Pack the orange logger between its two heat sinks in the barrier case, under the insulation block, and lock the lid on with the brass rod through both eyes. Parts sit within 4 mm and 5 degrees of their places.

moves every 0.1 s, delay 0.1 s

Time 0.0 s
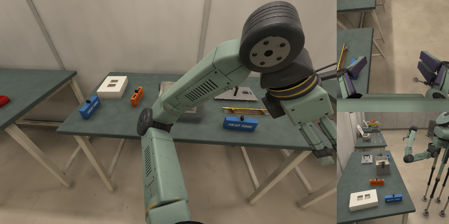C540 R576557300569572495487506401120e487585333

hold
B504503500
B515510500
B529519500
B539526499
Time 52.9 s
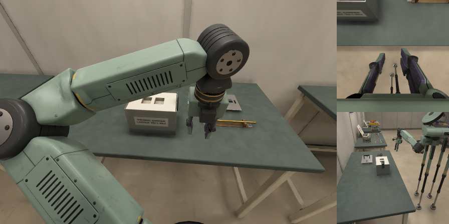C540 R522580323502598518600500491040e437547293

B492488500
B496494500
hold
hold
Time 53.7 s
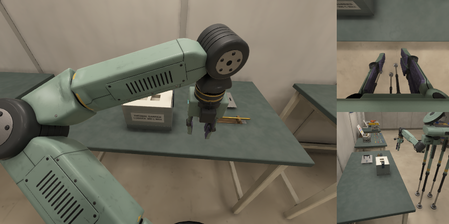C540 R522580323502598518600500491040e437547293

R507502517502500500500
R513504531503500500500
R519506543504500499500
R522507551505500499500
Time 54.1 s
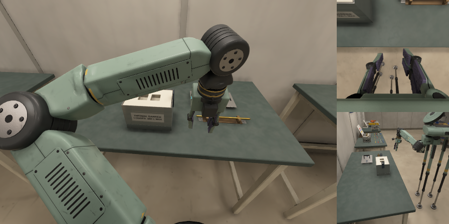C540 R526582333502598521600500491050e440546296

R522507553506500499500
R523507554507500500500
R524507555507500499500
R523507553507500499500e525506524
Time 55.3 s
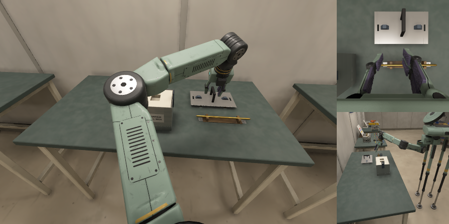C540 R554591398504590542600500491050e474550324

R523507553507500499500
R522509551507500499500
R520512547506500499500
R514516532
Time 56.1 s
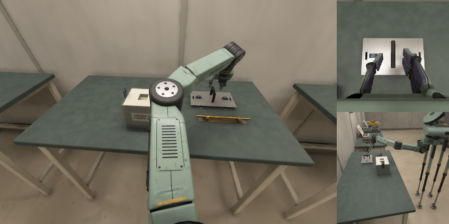C540 R566600425505585552600500491050e498559332

hold
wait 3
R500499501
hold
hold
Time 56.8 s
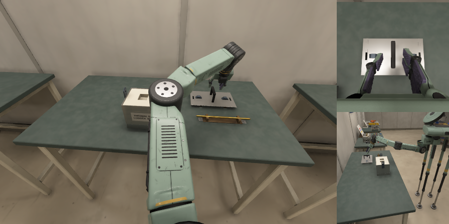C540 R566600425505585552600500491050e498559332

hold
R500508501
R500516502
R500523502
R500524501
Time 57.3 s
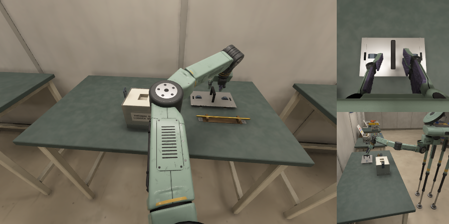C540 R566604426505585552600500491050e498561332

R500522500
R500517500
R501510500
hold
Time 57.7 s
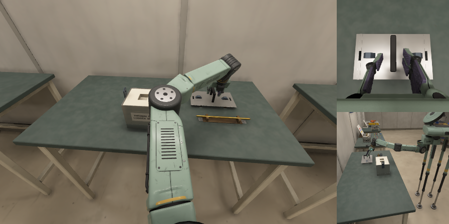C540 R566612426505585552600500491050e496565333

hold
R500500499500500500460
R500500500500500500460
R500500500500500500460
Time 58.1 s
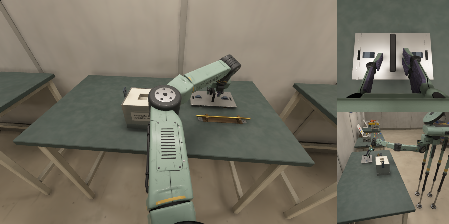C540 R566612426505585552600500491047e496565333

R500500500500500500460
R500500500500500500464
hold
R500500500
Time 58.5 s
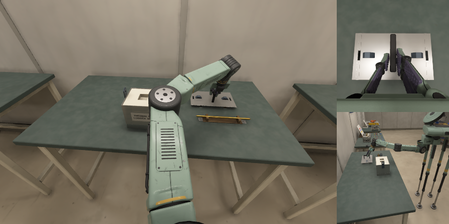C540 R566612426505585552600500491014e496565333

hold
hold
hold
hold
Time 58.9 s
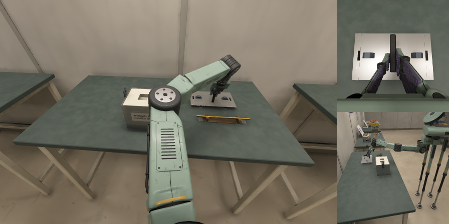C540 R566612426505585552600500491014e496565333

hold
R499492499
R497482499
R492465496
R486449492
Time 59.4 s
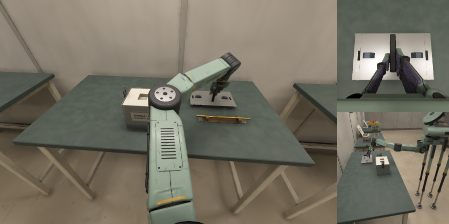C540 R565609425504586551600500491014e496564333

R479440488
R475442487
R474445487
R471447486
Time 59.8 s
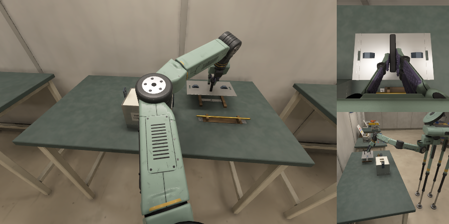C540 R557588421505586551600500491014e490554329

R467452484
R462456482e469490487
R457463479e464499487
R454470478e460499483
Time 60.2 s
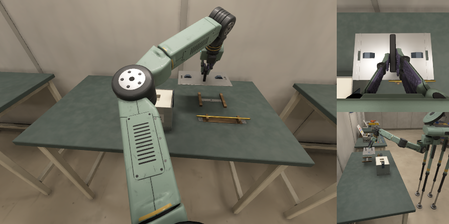C540 R543570414505586551600500491014e480547324

R451478477e457496478
R450482476e456497475
R449487474e457500473
R447489474e457501470
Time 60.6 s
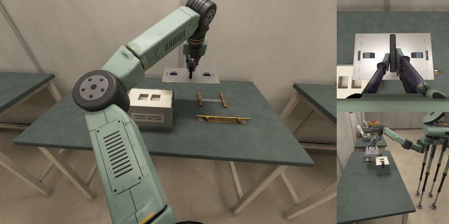C540 R523563405505586552600500491014e463547316

R448491475e460503469
R447492475
R447496474
R449498474
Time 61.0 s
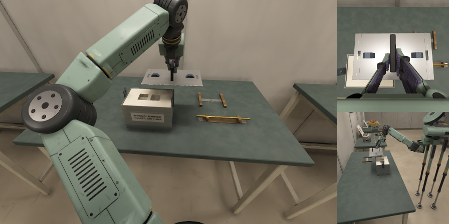C540 R501561395505586552600500491014e446548304

R450502475
R453503477
R462504482
R476501487
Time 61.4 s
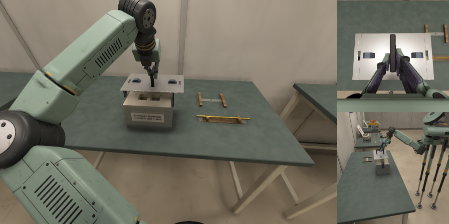C540 R482563386505586551600500491014e433553291

R489499493
hold
hold
R500501499502500500500
R500506499
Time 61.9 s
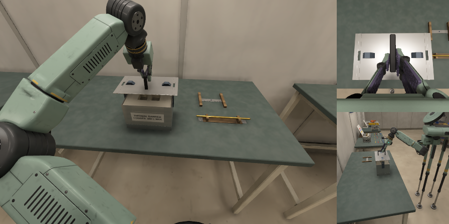C540 R477564384505586551600500491014e430555286

R499510499
R499511499501501500500
R500511498
R500512498
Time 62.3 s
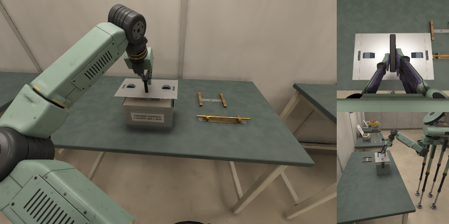C540 R477569384505585552600500490014e428558285

R500514499
R500517499
R500514499
R500508498
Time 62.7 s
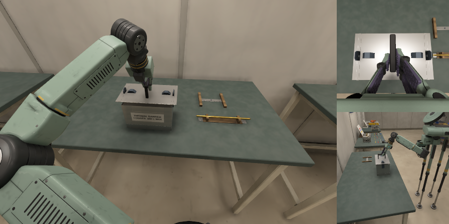C540 R477577384505585552600501490014e426562284

hold
R500498499
hold
hold
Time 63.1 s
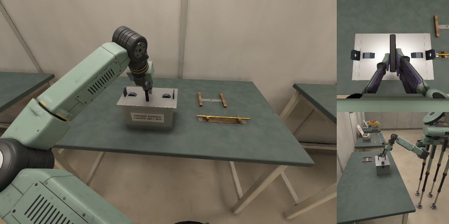C540 R477580384505585552599500490014e426564284

hold
hold
R500496498
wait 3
R500499499500500500514
hold
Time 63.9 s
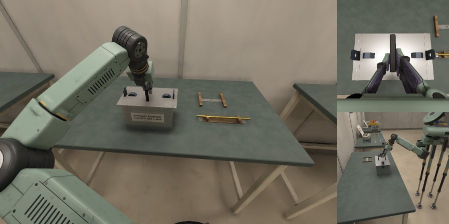C540 R477580384505585552599500490014e426564284

hold
hold
hold
hold
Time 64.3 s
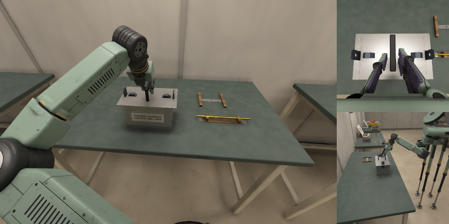C540 R477579384505585552599500490028e426564284

R500496500500500500510
R500488500
R505479500500502502496
R515474499500505503500
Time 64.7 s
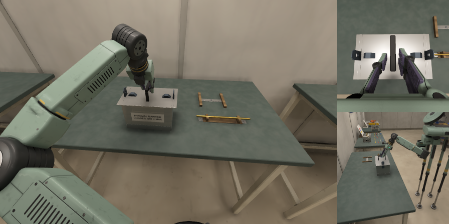C540 R477577384505585552599500490032e426563284

R528479498499509506500
R538493498499513508500
R546504498499516510500
R548508497499516510500
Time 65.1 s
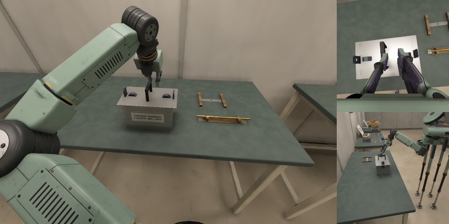C540 R487570383505586551597508478024e431556290

R547508496498516510500
R548508496498517510500
R547508497498517510500
R547507497499516509500
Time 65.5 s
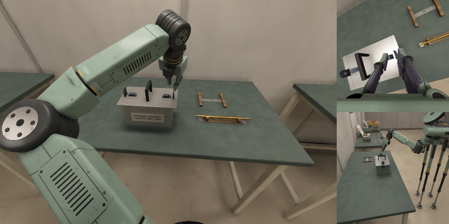C540 R507573382503588548587521456024e439551299

R548507497499516509500e527495525
R548508497499517510500
R548510497498517510500
R548511497498517510500
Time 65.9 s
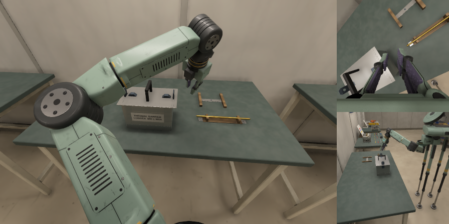C540 R526576380502589546571531437024e450548309

R547514497499516509500
R548517497499517510500
R547520497499517510500
R548523497499517510500
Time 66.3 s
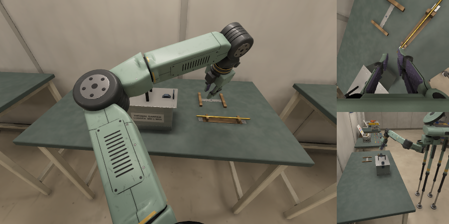C540 R549583379499590543546539420024e469546320

R548527497499517509500
R547530497499516509500
R545532497499515509500
R545533497498516509500
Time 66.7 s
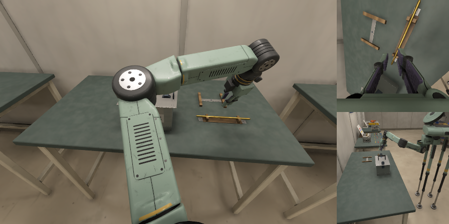C540 R566593378497591542523542412024e482548325

R544535497499516509500
R539535499499515508500
R527531501499511506500
R510524504499507503500
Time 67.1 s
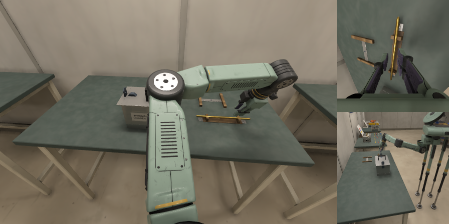C540 R583607377494591541498541409024e499553330

R499515505
R496506503
hold
R500500500
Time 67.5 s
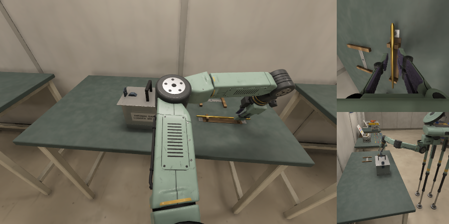C540 R586614378494591541491540409024e502556332

hold
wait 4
R500501501
hold
hold
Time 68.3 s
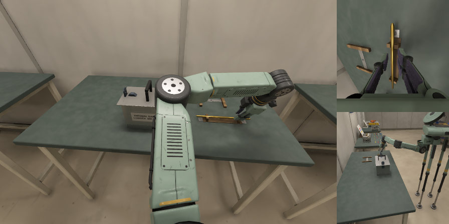C540 R586614378494591541491540409024e502556332

hold
R495503502
R490507504
R486512507
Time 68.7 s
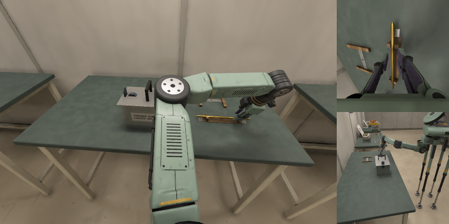C540 R584615379494591541491540409024e501557332

R487514508
R492514508
R496513506
R499508503
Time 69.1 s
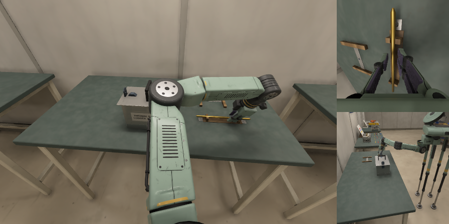C540 R580620382494591541491540409024e497559332

hold
hold
R500500500501500500476
hold
hold
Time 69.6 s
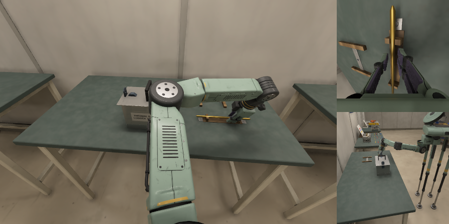C540 R580622382494591541491541409023e497560332

hold
hold
hold
hold
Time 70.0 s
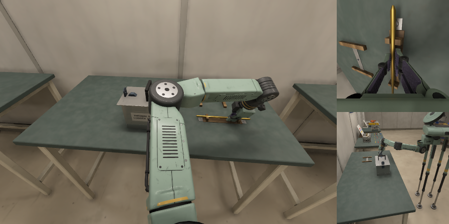C540 R580622382494591542491541409009e497560332

hold
hold
hold
R499491500e500500500
R497481500
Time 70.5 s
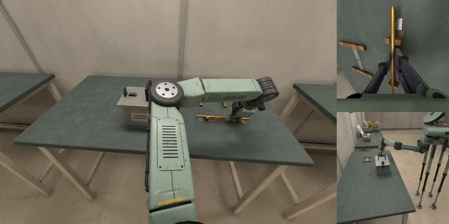C540 R580621382494591542491541409009e497560332

R487467499501500500500
R478456497502500500500
R469452496503500500500
R465452495504499501500
